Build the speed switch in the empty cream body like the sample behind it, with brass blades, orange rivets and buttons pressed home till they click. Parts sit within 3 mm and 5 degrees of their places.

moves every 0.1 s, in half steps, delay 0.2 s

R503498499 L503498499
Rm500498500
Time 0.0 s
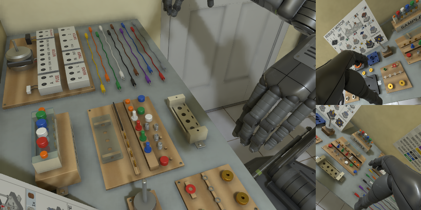C543 R521560407500600500413500450096t515488623i521606624m504606625r487607622l472604602e555557483 L542569318500600500587500550096t515512623i521394624m504394625r487393622l472396602e613551276

Ri498500500m500481499r500489501l500498501
Ri496500500m500456485r500458494l502476507
Ri495500500m502444462r502436467l506446496
Rm502458456r503448447l507438468
Ri498500500m502482468r502476456l504462454
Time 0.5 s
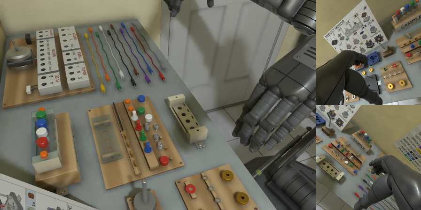C543 R520561407500600500413500450086t515488623i518605624m504573618r487578620l473590608e555557483 L542570318500600500587500550096t515512623i521394624m504394625r487393622l472396602e613551276

Rm501496486l502488462
Rm500499494l500500484
Ri500499500m500500496r500501495l501500494
R502498497t500506501i499494501m500500497
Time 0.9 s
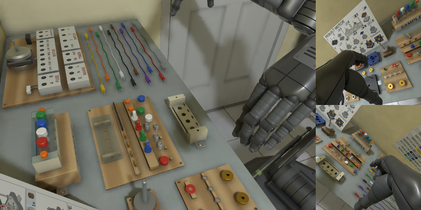C543 R520561407500600500413500450072t515488623i516605624m506544578r490540571l478539563e555557483 L542569318500600500587500550096t515512623i521394624m504394625r487393622l472396602e613551276

R499500490t500511501i499489501
R496508484t500512501i500485501r500500499
R492514479t500513500i500486500
R490522473499498502500t500513500i500487500
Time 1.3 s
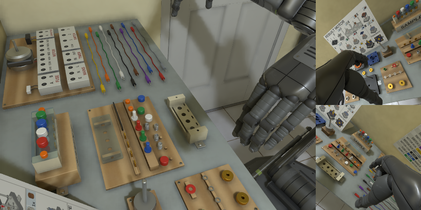C543 R520561406500600500413500450059t515496624i515596625m506544575r490540566l479539559e555556482 L542569318500600500587500550096t515512623i521394624m504394625r487393622l472396602e613551276

R488528470t500513500i500488500
R485536463t500513500i500487500
R482542459499498502500t500512500i500488500
R482546456t500510500i500488500
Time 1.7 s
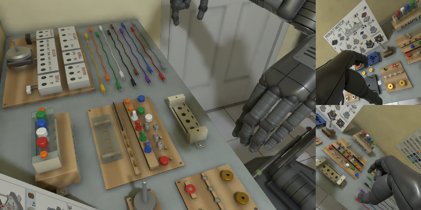C543 R517566401500600500414500449036t515511624i515579625m506544575r490540566l479539559e553557481 L542570318500600500587500550096t515512623i521394624m504394625r487393622l472396602e613551276

R482548456499498502500t500509500i500495500
R482548456499496502500t500509500i500495500
R480550455t501505499i501493499m500500499r500500499
R480548455498498503500t502523492i504473490m500500497r500500497l500501498
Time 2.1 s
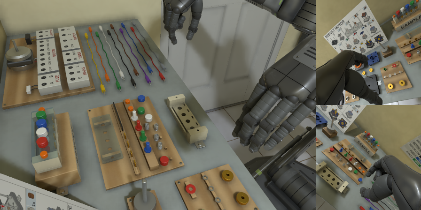C543 R513576393499600499415499448017t515524624i515568625m506544575r490540566l479539559e550558477 L541570318500600500587500550096t515512623i521394624m504394625r487393622l472396602e613551276

R480550455498498503500t500502500i500499500m500499500r500500499l500500501
R481550458498496503500t501514496i502489496m500500499r500500499l500500499e485506479
R482550459t501513496i502491497m500500497r500500497l501500497
R482550459499496502500t499493502i498509502m500500501r500500501l500500501
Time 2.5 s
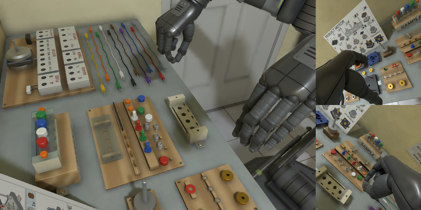C543 R509586384498600498416497446000t516536622i517555622m506543573r490540565l479539559e547560473 L542570318500600500587500550096t515512623i521394624m504394625r487393622l472396602e613551276

R482552459499498502500m500500502l500500502
R481552461498498503500t499489503m500500502r500500502l500500502
R482554459498498503500m500500501r500500501l500500501
R483554462i500501501
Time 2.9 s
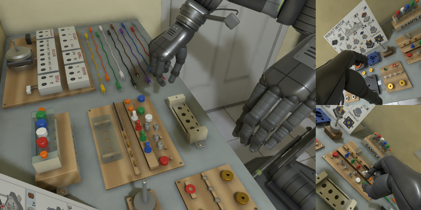C543 R505597376497600498417496445006t515532624i515562624m506543574r490540565l478539559e543562468 L542569318500600500587500550096t515512623i521394624m504394625r487393622l472396602e613551276

R485552463499498502500
R488550470
R489548475499498502500
R494542483
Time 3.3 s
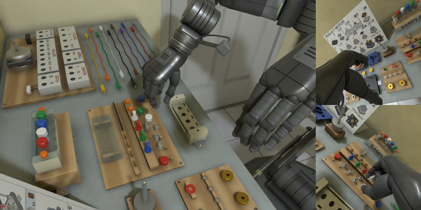C543 R501608368496600497418495443010t515529624i515564626m506543574r490540566l478539560e540566462 L541569318500600500587500550096t515512623i521394624m504394625r487393622l472396602e613551276

R497536489
R501528494
R501522498
R503512499
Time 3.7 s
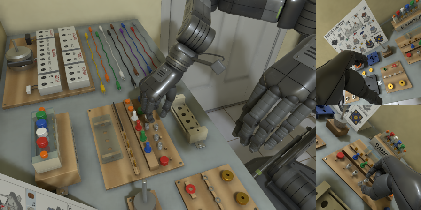C543 R499616365496600497418495443010t515529624i515564626m506543574r490540566l478539560e538569459 L541570318500600500587500550096t515512623i521394624m504394625r487393622l472396602e613551276

hold
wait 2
R503498499
hold
R505496499
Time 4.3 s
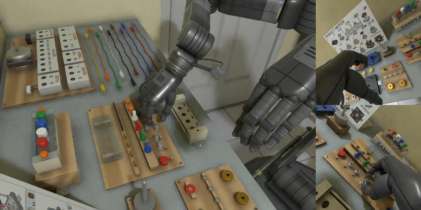C543 R499619365496600497418494443010t515529624i515564626m506543574r490540566l478539560e538571459 L542569318500600500587500550096t515512623i521394624m504394625r487393622l472396602e613551276

hold
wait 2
R499504502499498502500
R496512502
R496518502
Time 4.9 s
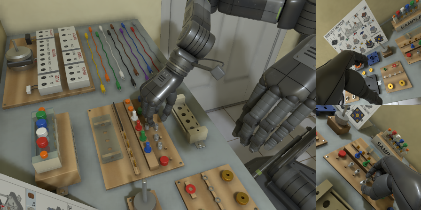C543 R500619365496600497418494443010t515529624i515564626m506543574r490540566l478539560e538571459 L542570318500600500587500550096t515512623i521394624m504394625r487393622l472396602e613551276

R500516500
hold
hold
R503498499
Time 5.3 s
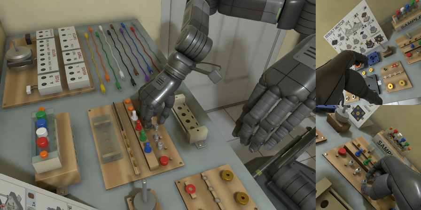C543 R499622365495600496419494442010t515529624i515564626m506543574r490540566l478539560e538572459 L541570318500600500587500550096t515512623i521394624m504394625r487393622l472396602e613551276

R503498499
hold
Rt500505500i501494500
hold
Ri501494500
Rt500504500i500494500
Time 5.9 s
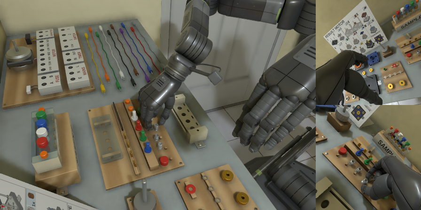C543 R499623365495600496419494442009t515530624i516563626m506543574r490540566l478539560e538572459 L542570318500600500587500550096t515512623i521394624m504394625r487393622l472396602e613551276

Rt500504500i500494500
Rt499500500i500497499
Rt500504498i501493497m500500499r500500499l501500499
Rm500500497r500500497l501500498
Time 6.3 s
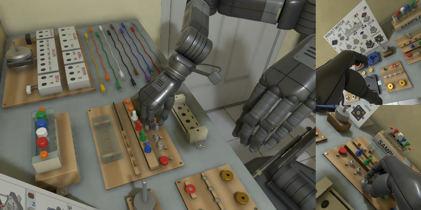C543 R499623365495600496419494442002t515534625i516558627m506543574r490540566l478539560e538572459 L542569318500600500587500550096t515512623i521394624m504394625r487393622l472396602e613551276

Rt501507498i501493498l501500497
Rt501506499m500500497r500500497
R504490500m500500497r500501498l500501498
R504476500501502498500r500501498e499484497
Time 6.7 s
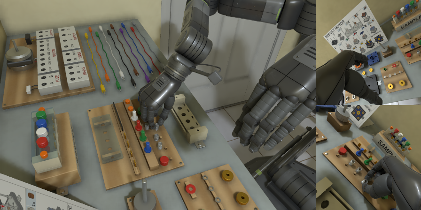C543 R499623365495600496419494442001t515534624i516556626m506543572r490540564l479539558e538572459 L541570318500600500587500550096t515512623i521394624m504394625r487393622l472396602e613551276

R513466510502506497500
R527460525504512493500
R542466543507518488500
R551474556510524483500
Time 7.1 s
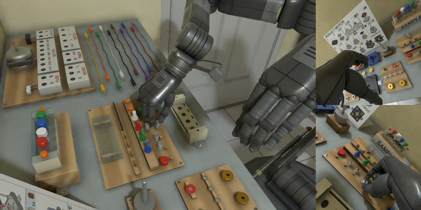C543 R499619366496600497418495443001t515534625i516556626m506544569r490541562l479540556e538570459 L541569318500600500587500550096t515512623i521394624m504394625r487393622l472396602e613551276

R555486561510526480500
R555498561509524482500
R546510548508518486500
R531520530506512490500
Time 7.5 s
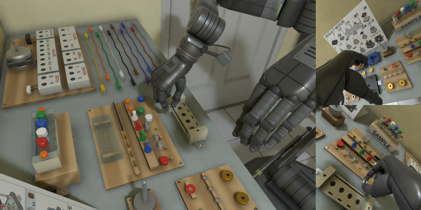C543 R509615376506600502410506456001t515534625i516556626m506543569r490541561l479540556e541567465 L542569318500600500587500550096t515512623i521394624m504394625r487393622l472396602e613551276

R517520515504508493500
R507512504
hold
hold
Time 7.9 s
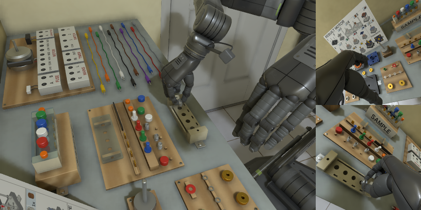C543 R515618384514599505407515466001t515534625i516556626m506543569r490541561l479540556e543568469 L542569318500600500587500550096t515512623i521394624m504394625r487393622l472396602e613551276

hold
R501502498
R499506497
R499508497501500498500
R501504498500500500500
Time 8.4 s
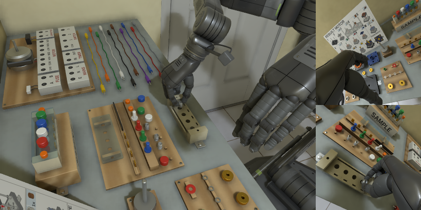C543 R515619384514599505407515466001t515534625i516556626m506543569r490541561l479540556e543568469 L542569318500600500587500550096t515512623i521394624m504394625r487393622l472396602e613551276

R503502499499500506500
R504500500496500514500
R506500501494500522500
R508498502492500525500
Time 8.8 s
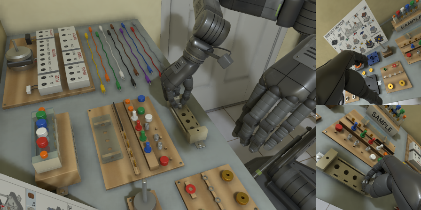C543 R515620383512599505407513466001t515534625i516556626m506543569r490541561l479540556e543569468 L541570318500600500587500550096t515512623i521394624m504394625r487393622l472396602e613551276

R510500503491500523500
R509502501493500516500
hold
hold
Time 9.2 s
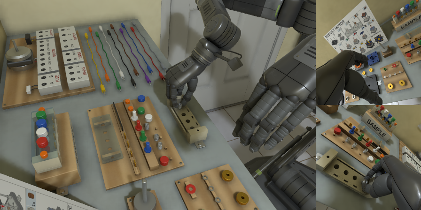C543 R515621384497600499406497466001t515534625i516556626m506543569r490541561l479540556e545571472 L542569318500600500587500550096t515512623i521394624m504394625r487393622l472396602e613551276

hold
Rt500505499i501496499m500500499l500500499
Rt500502500i500499500l500500499
Rt500499500i500501500m500500501l500500501
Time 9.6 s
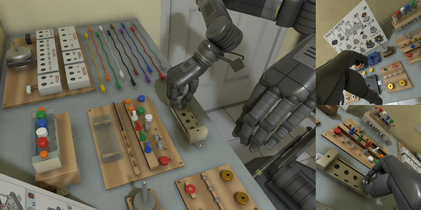C543 R515621384495600498406495466001t515534625i516556626m506543569r490541561l479540556e545571473 L541570318500600500587500550096t515512623i521394624m504394625r487393622l472396602e613551276

Rt500498500m500500501l500500501
Rt500498500i500502500
Rt500498500
Rt500495500i499507500r500500501
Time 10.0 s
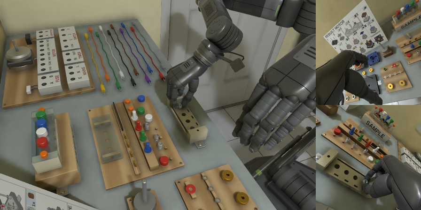C543 R515621384495600498406495466004t515532625i516558626m506544570r490541561l478540556e545571473 L542570318500600500587500550096t515512623i521394624m504394625r487393622l472396602e613551276

Rt500497499i499506499m500500502r500500502l500500501
Rt500499499l500500502
Rm500500503r500500502
R503496499r500500502
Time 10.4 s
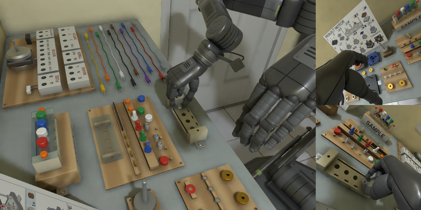C543 R515621384495600498406495466010t515528624i515563626m507544571r490541562l478540557e545571473 L542570318500600500587500550096t515512623i521394624m504394625r487393622l472396602e613551276

R503486499m500500502r500500502l501500501
R502476497502498501500e499486502
R494476487502492501500r500499501
R487480476500484500500r500499501l500499501
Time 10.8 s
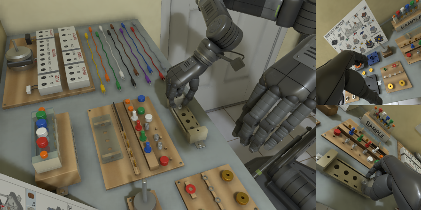C543 R515620384495600498406495466010t515529624i515564625m507544573r490541565l478540558e545571473 L541570318500600500587500550096t515512623i521394624m504394625r487393622l472396602e613551276

R479486464500476500500
R474488457499470502500
R473492451499466502500
R473494451499462502500
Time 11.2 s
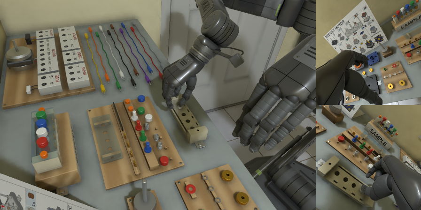C543 R512617379495600498411495454010t515529624i515565625m507544574r490540566l478539559e544569471 L542570318500600500587500550096t515512623i521394624m504394625r487393622l472396602e613551276

R473496451500460500500
R474496454500460500500
R473498451500460500500
R473500451499462502500
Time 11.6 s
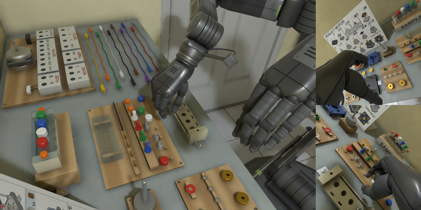C543 R507616369496600497426495433010t515529624i515565625m507544574r490540566l478539559e541569466 L542570318500600500587500550096t515512623i521394624m504394625r487393622l472396602e613551276

R474502454497468501500
R478504459497474501500e485500463
R483506469499482502500
R491510480499488502500
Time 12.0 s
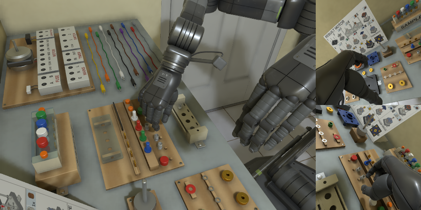C543 R501617360497600495444495417010t515529624i515565625m507544574r490540566l478539559e538570459 L541570318500600500587500550096t515512623i521394624m504394625r487393622l472396602e613551276

R498508492
R501502498500498500500
hold
hold
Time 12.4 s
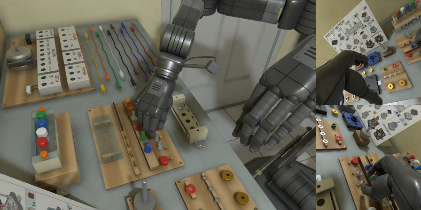C543 R499619356497600495450494414010t515529624i515565625m507544574r490540566l478539559e537570455 L541570318500600500587500550096t515512623i521394624m504394625r487393622l472396602e613551276

R503506499
R502514501
R502518501
R500514500
R503508499
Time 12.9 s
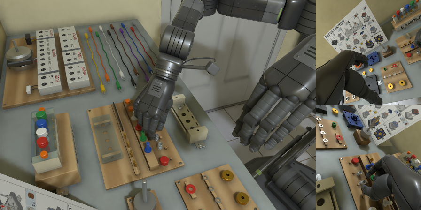C543 R499620356497600495450494413010t515529624i515565625m507544574r490540566l478539559e536571454 L542569318500600500587500550096t515512623i521394624m504394625r487393622l472396602e613551276

R503502499
hold
hold
Rt500504500i500495500
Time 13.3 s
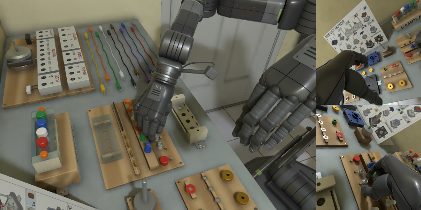C543 R499623356497600495450494413010t515529624i515565625m507544574r490540566l478539559e536572454 L542569318500600500587500550096t515512623i521394624m504394625r487393622l472396602e613551276

hold
hold
Rt500503500i500495500
Ri500495500
Rt500503500i500495500
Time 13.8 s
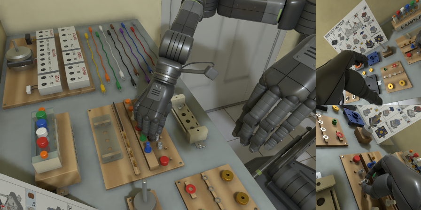C543 R499623356497600495450494413004t515533624i516560625m507544574r490540566l478539559e536572454 L542570318500600500587500550096t515512623i521394624m504394625r487393622l472396602e613551276

Rt500501500i500498499
Rt501503499i501496498m500500498r500501498l501501498
Rm500500497r500500497
Rt501506499i501495499m500500497l501500497
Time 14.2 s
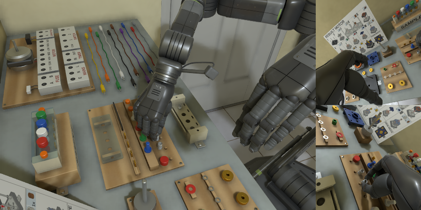C543 R499623356497600495450494413002t515533624i516557626m507544574r490540566l478539559e536572454 L542569318500600500587500550096t515512623i521394624m504394625r487393622l472396602e613551276

R503490499m500500497r500500497l500500498
R504478500500502500500l500500498
R509470505503508499500m500500498
R517470515504516498500
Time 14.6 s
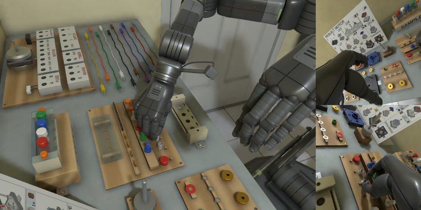C543 R499622356497600495450494413001t515534624i516557626m507544570r490540562l479539556e536571454 L541570318500600500587500550096t515512623i521394624m504394625r487393622l472396602e613551276

R525476524505524496500
R531482530506530494500
R533488534507534492500
R533490534508536491500
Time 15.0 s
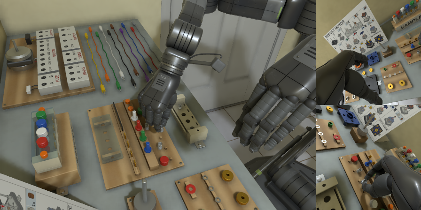C543 R502617360499600497440497420001t515534624i516557626m507544569r490540561l479540555e537569456 L542569318500600500587500550096t515512623i521394624m504394625r487393622l472396602e613551276

R532492533508536491500t500504499r500501499
R533496531508536491500
R534498532507536492500
R533500534507534492500
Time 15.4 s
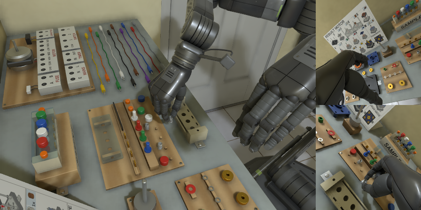C543 R508616367505600502423505437001t515534624i516557626m507544569r490541561l479540555e539567460 L542569318500600500587500550096t515512623i521394624m504394625r487393622l472396602e613551276

R533502534507532492500e505488508
R533504531507528492500
R527506525506522494500
R519510518503516495500
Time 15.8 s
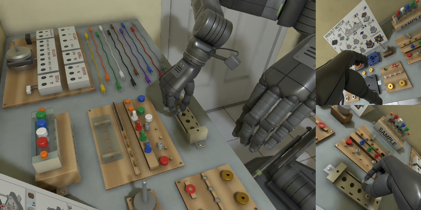C543 R514616374511599504411511457001t515534624i516557626m507544569r490541561l479540555e540566462 L541569318500600500587500550096t515512623i521394624m504394625r487393622l472396602e613551276

R513510510502510497500
hold
hold
hold
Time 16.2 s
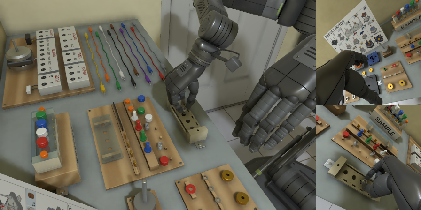C543 R518618377514599505407515466001t515534624i516557626m507544569r490541561l479540555e540565463 L541570318500600500587500550096t515512623i521394624m504394625r487393622l472396602e613551276

R500502500501498498500
R497506501
R500508500501500498500
R500504500
R503502499499500506500
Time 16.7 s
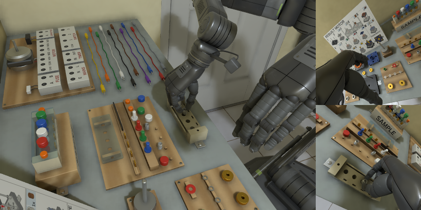C543 R517619377515599506407516466001t515534624i516557626m507544569r490541561l479540555e540566463 L542569318500600500587500550096t515512623i521394624m504394625r487393622l472396602e613550276

R503500499496500514500
R506500501491500523500
R510500503490500524500
R511502502491500523500
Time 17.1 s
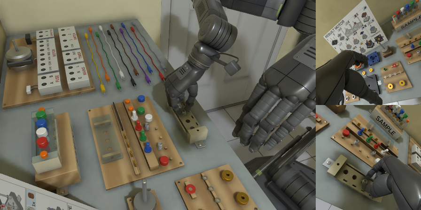C543 R517620377511599505407512466001t515534624i516557626m507544569r490541561l479540555e540566463 L541570318500600500587500550096t515512623i521394624m504394625r487393622l472396602e613550276

R509502501495500516500
R505500499498500508500
hold
hold
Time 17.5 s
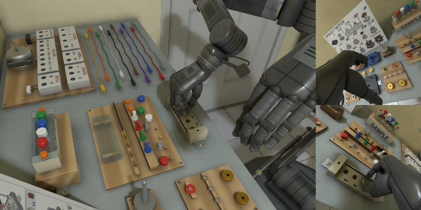C543 R518621378497600499406497466001t515534625i516557626m507544569r490541561l479540555e542568466 L542569318500600500587500550096t515512623i521394624m504394625r487393622l472396602e613550276

Rt501504499i500497499
Rt500501500i500499500
Rt500499500i500501500
Rt500498500i500501500
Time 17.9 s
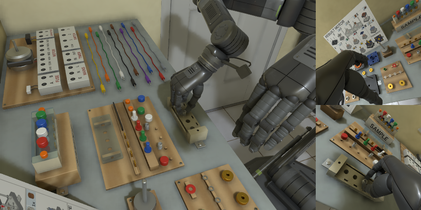C543 R518621378496600498406496466001t515534625i516557626m507544569r490541561l479540555e542568466 L541570318500600500587500550096t515512623i521394624m504394625r487393622l472396602e613550276

Rt500498500i500502500
Rt500498500i500503500
Rt500495500i499507500m500500501r500500501l500500501
Rt500497500i499505500m500500502r500500502l500500502
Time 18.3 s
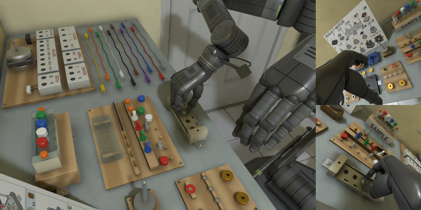C543 R518621378496600498406496466005t515532625i516559626m507544569r490541561l479540555e542568466 L542570318500600500587500550096t515512623i521394624m504394625r487393622l472396602e613550276

Rt500499500m500499503r500499503
Rm500499503r500499503l500500502
R503496499m500500502l500500502
R503486499m500500502r500500502
